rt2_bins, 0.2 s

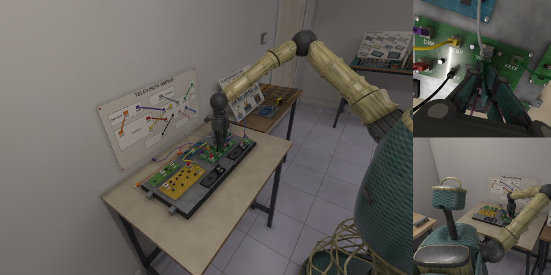R 733 -357 74, -1 0 -100, -44 -90 0, 10. Base. Camera 584 549 718, 20 -81 -55, -98 -20 -7

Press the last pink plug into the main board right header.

0 129 127 134 128 129 128 255 128 128 128
